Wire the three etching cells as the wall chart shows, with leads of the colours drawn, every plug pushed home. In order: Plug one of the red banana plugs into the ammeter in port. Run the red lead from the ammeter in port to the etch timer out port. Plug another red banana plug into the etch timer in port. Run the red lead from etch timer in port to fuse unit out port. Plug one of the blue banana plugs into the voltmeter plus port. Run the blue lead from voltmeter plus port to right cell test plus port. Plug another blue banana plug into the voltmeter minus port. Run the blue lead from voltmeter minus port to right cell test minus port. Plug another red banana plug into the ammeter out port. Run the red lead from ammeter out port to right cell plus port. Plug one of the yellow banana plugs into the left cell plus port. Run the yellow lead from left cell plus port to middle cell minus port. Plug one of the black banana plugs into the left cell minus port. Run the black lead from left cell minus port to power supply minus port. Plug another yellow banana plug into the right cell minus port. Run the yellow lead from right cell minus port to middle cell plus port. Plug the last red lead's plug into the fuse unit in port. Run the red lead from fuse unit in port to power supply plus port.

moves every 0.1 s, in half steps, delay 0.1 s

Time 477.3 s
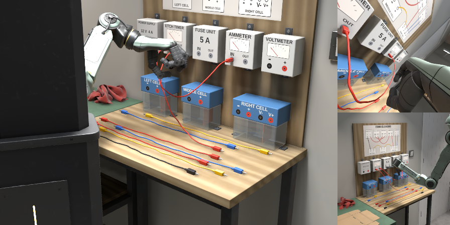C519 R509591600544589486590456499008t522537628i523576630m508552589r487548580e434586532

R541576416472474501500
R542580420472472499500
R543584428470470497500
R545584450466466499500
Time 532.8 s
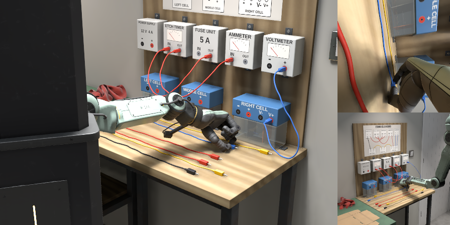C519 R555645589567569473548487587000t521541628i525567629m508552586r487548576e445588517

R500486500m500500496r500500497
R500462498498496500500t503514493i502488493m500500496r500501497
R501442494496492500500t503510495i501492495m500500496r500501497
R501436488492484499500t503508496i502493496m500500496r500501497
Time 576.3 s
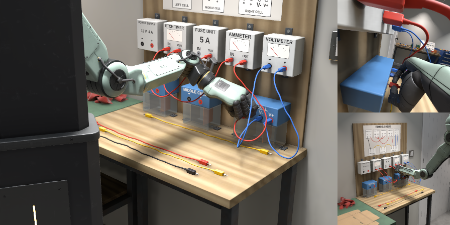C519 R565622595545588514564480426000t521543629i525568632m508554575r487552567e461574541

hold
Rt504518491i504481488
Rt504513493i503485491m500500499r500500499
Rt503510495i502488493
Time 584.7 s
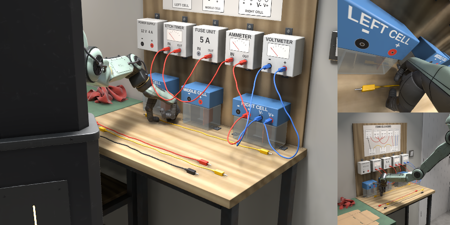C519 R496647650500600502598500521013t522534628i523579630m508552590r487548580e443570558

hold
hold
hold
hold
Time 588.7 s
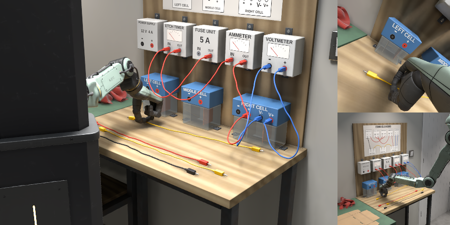C519 R481645642499600502574500567000t523547629i525562631m508552577r487550569e436584535

Rm500501499r500502499
Rm500501499
hold
hold
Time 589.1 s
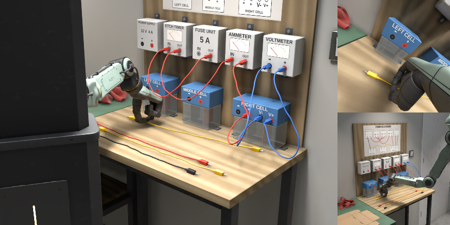C519 R481645642499600502574500567000t523547629i525562631m508554576r487552568e436584535

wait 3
Rt502515490i503486489m500500501r500499501
Rt500504495i500498495m500499506r500498505
R500498498t499491500i498512499m500498510r500497509
R498496498t499487501i498515500m500499507r500500508
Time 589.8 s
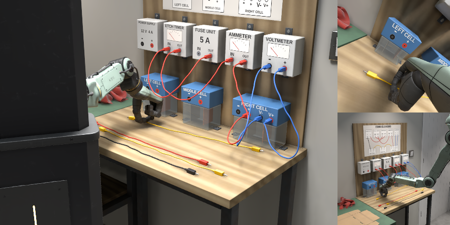C519 R481645642499600502574500567000t523547629i525562631m508554576r487551568e436584535

R498482498t499487502i498514502r500499506
R498468496502502500500t500494500i499506501m500500503r500499504
R493460491510506503500m500500505
R485462484517510508500
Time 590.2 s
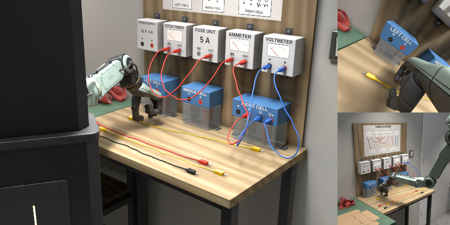C519 R481641642499600503574499567012t522534629i523578631m508552585r487549579e436585534

R485476484521512512500
R491496489523512516500
R498508500520510518500
R503514510518506518500
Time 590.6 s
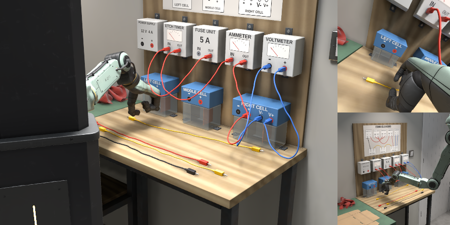C519 R478635639491598518580496560012t522534629i523578631m508552590r487548580e434588526

R498514518515504516500
R490512523513504513500
R484506523507502509500
R482504518504500504500
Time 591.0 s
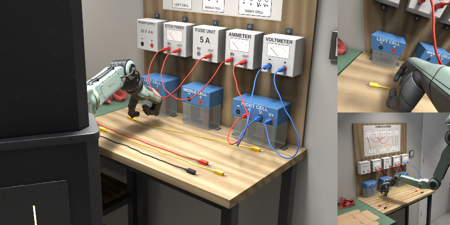C519 R477638643481593530583499556012t522534629i523578631m508552590r487548580e435588525

R489500511
hold
hold
hold
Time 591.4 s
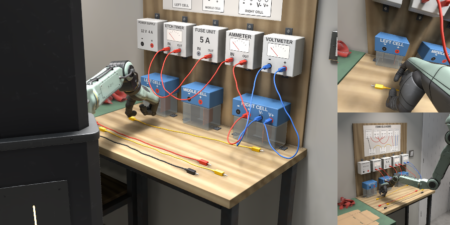C519 R474638646479593531583500556012t522534629i523578631m508552590r487548580e435588527

R484508519500498500500t500502500i500498500
R470518535500496500500i500498499
R468528541500496498500t501506498i501494498m500500497r500500497
R473536533498496498500t500499500i500499500m499500500r499500500
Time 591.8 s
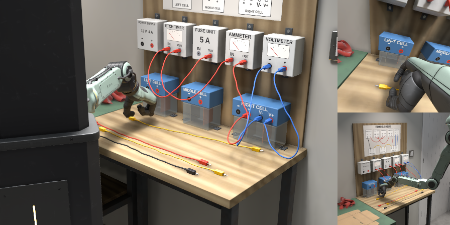C519 R472640649478593531582500557010t522535629i523578631m508552590r487548580e434587530

R482532518500498500500t500503499i500496499m500500499r500500499
R493526505t500498501i500502501m500500502r500500502
R500514500t500499501
R500506498r500500501
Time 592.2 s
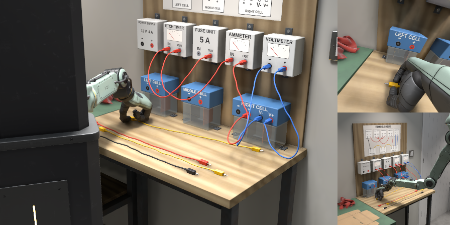C519 R467647655478593530581500559006t523538627i524574630m508552589r486548579e434585534

hold
Rt499498502i499501501
Rt499500502i500499501
Rt499503501i500496501
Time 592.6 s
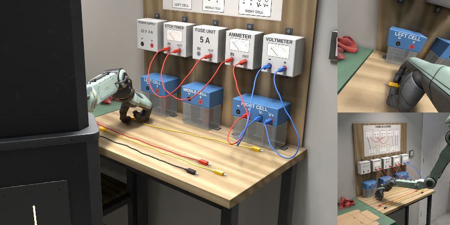C519 R467647655478593531581500559007t523538628i524575630m508552590r486548580e434585534

Ri500495500
Rt499503500i500495500
Ri501495500
Rt500502500i501495500
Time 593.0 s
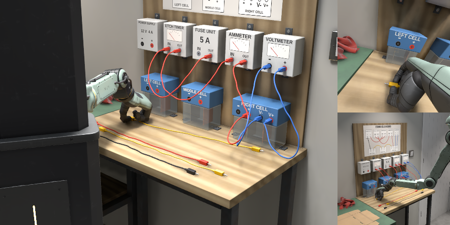C519 R467647654478593531581500559002t523540628i524570631m508552590r486548580e434585534

Rt500501499i501498498
Rt500508496i501492495m500500497r500500497
Rt501514493i502487492m500499496r500500496
Rt501516493i503485492m500500496
Rt501517493i503484492m500500496r500500497
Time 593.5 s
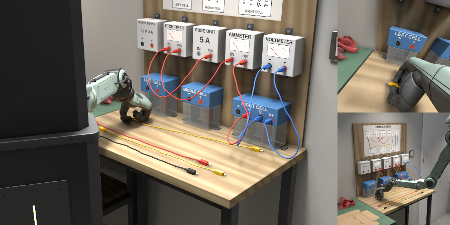C519 R467647655478593531581500559000t523541627i525568630m508552587r486548577e434585534

R500500498i503484491m500500496r500500497
R498490500m500500496r500500497
R489466507500504502500i502483490m500500496r500501497
R476442516500512502500t501512494i501487492m500500496r500501497
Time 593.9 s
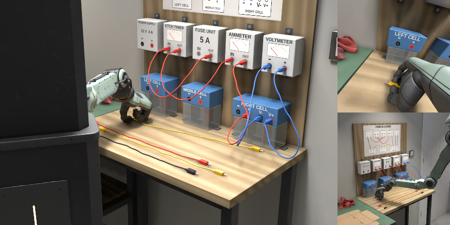C519 R467647654478593530581500559000t523543628i526568631m508552583r486549574e434585534

R453430526500524504500t501508496i500491495m500500496r500501497
R432428535499534506500m500500497r500501497
R422434540497542506500t501510495i499489494m500501498r500501497
R424444535497548506500t501512494i501487493m500502499r500501498
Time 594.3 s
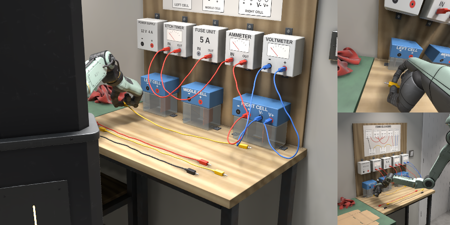C519 R458632660481592534590502544000t523542628i526568631m508552577r486550570e430584538

R440456518499552508500t502514493i503486492r500501499
R460468498499552508500t502516492i503484490
R488478483499552508500t502516491i501483489
R513488473497552508500t503518491i497483489
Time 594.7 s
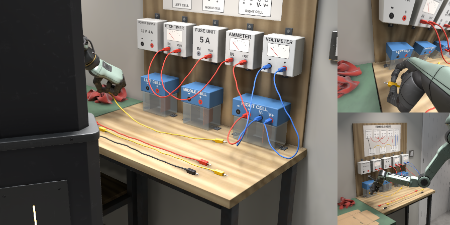C519 R445622664490591540599508508000t523542628i531567631m508554576r486551568e422578549

R535496469499552510500i500482489
R552504467501552510500
R567508468501552510500
R581508474501552508500
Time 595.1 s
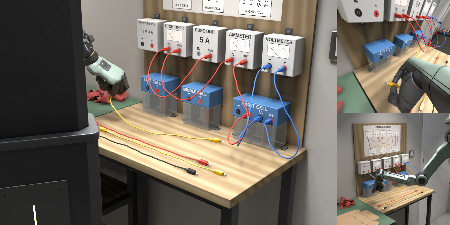C519 R452621658500591542594515469000t522542629i524568632m508554576r486551567e423575554

R590506483501548506500
R595504493500544504500
R584502508498534502500
R566500519498522502500
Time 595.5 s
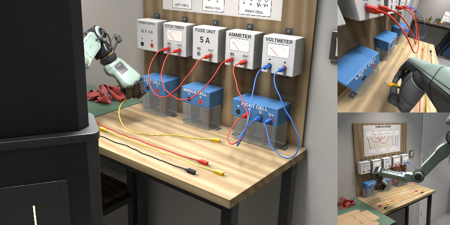C519 R469623654509590542578520440000t522542629i524568632m508554576r486551567e430569561

R546500523500512502500
R528500519500506500500
R511498511
Rt504517491i504483489m500500499
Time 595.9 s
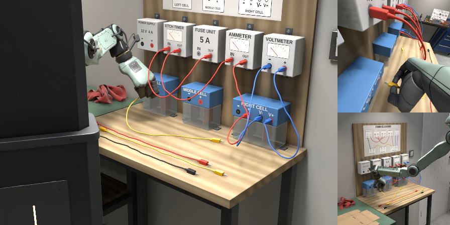C519 R483623658514591539567521429000t522542629i524568632m508554576r486551567e436560571

R500498500t503513494i502487492r500501499
Rt503509496i502491495
hold
R504500502502494498500
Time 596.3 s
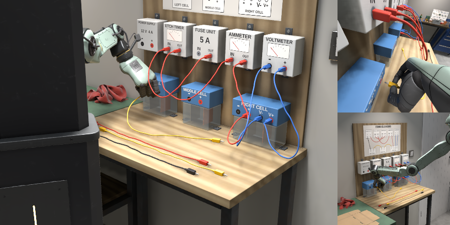C519 R483623659515591539567520429000t522542629i524568632m508554575r486552567e436559571

R508500503504490498500t502509496
R508500503
R506498505502496500500
R505500507500498500500
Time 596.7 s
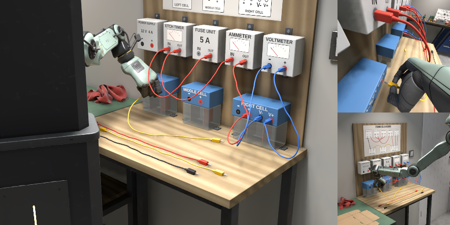C519 R485623659513590542570521432000t523542629i525568631m508554575r486552567e437561569

R505502507
R505500507
R503498506
R503498506
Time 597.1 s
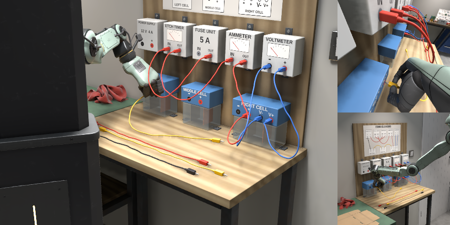C519 R486623661513590542571521433000t523542629i525568631m508554575r486552567e437559571

R505498507
R507500507t502510496i501490494r500500501
R507500507t503511495i502488493m500500501
Rt503513494i503487492
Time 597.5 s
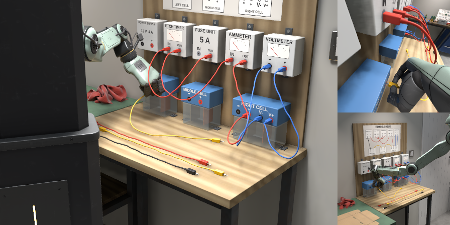C519 R487623662513590542571521433000t523542629i524568631m508554575r486552567e438557572

Rt503515493i503485491
Rt503517492i503483490
R502498504t504518491i502481488
Rt504521488i502479485
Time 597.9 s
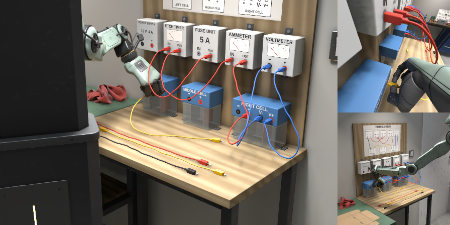C519 R487623662513590542571521432000t523543628i527568632m508554576r486552567e438557573

R504500504t506526484i506474481
R505500507500502500500t506527483i506474480
R505498507t506528483i506473480
R507500509502502498500
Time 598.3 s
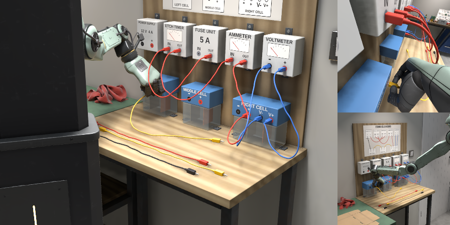C519 R487623662513590542571521432000t522543629i524568632m508554576r486552567e439556574

R509500511502502498500
R509500513502504500500t506528482
R511500513500504500500
R513500515500502498500
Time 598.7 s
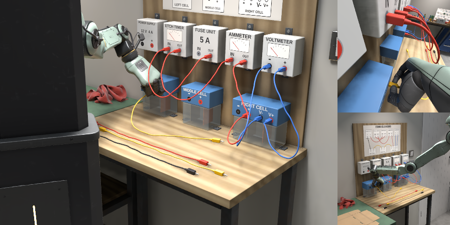C519 R488623664515589542569521431000t522543629i525568632m508554576r486552567e439554575

hold
R513500513502500500500t505528482
hold
hold
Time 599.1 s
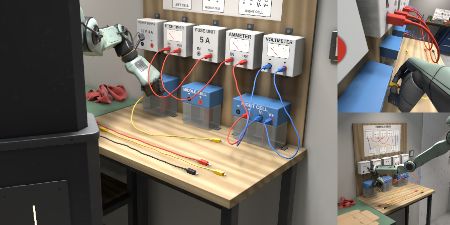C519 R488623664516589542568521430000t522543628i524568632m508554576r486552567e439552577

R507500509t504521488i505478486
R504500504t502508497i502492496
R502500500t500499500i501500500
R498500496i500501500
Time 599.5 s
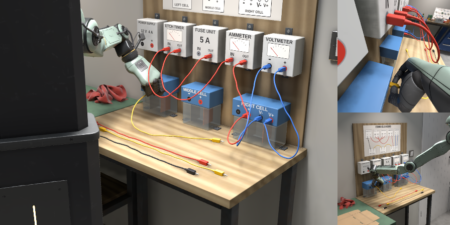C519 R488623664516589542568521430000t521543629i524568632m508554576r486552567e439553576

R488492483498496498500t500499500
R477486470496492498500t500499500i499501500
R464492454492482495500t500497499i499503499
R455504447491474491500t501494500i499508499m500499504r500498503
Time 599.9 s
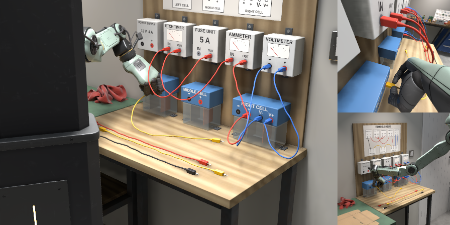C519 R486621661516589542570520431002t521541629i524570632m508554576r486552567e437560571

R449518443487468489500t501492501i499508499m500500507r500497507
R450526439483460484500t501496500m500500507r500497508
R456530433482456482500i500502499m500500507r500499507
R463528430480454482500m500499506r500499505
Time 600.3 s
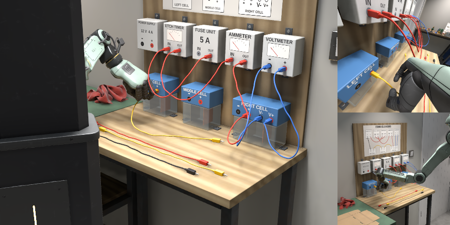C519 R475624648514592537586507450013t522534629i523578631m508554583r486549574e430575554

R475522427478452482500m500499505
R491514427478452482500r500500502
R510510423478454482500
R530508419478454482500
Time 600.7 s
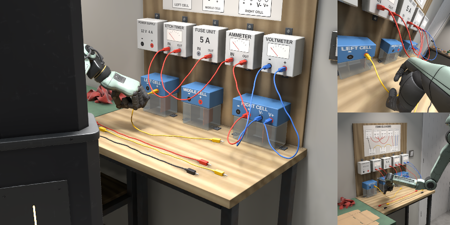C519 R470628632515595527598489484012t522534628i523579630m508552589r486548579e426586532

R551510415478454482500
R565510412480456482500
R573514413480458480500
R577516415480460480500
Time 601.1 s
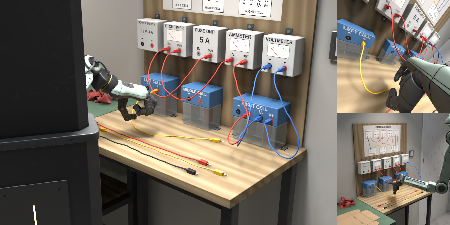C519 R481630613521596517595476521012t522534628i523579630m508552589r486549580e426592509

R574518423480462480500
R569516430480464480500
R564516440482466480500
R555514453482468480500
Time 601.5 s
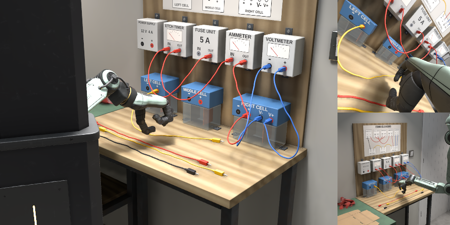C519 R497634595531595509579469552012t522534628i523579630m508552589r486549580e422593493

R546510464482468480500
R543506476482468480500
R543504490482470480500
R542500500482470480500
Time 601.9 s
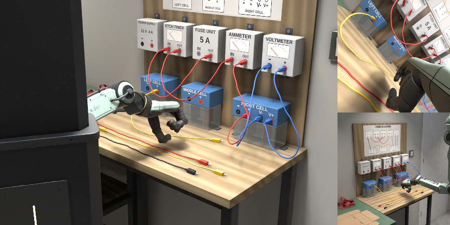C519 R509636587543590506558468574012t522534628i523579630m508552589r486549580e418592489

R545496514482470478500
R548494525482468478500
R551490533482468478500
R552486539482468478500
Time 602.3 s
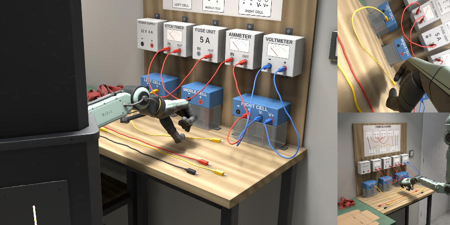C519 R519635590555583505534472590012t522534628i523579630m508552589r486549580e422593495

R552488541482470478500
R552492541484474480500
R549494535486478483500
R544498526489480487500
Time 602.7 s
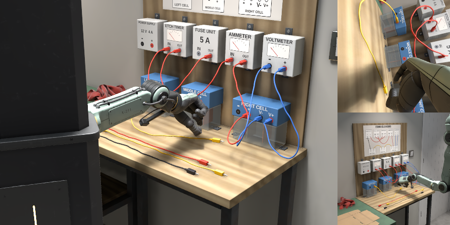C519 R532632599567574508509481598012t522534628i523579630m508552589r486549580e432592504

R535504515493486491500
R526508505497492494500
R516508500498496496500
R506504497
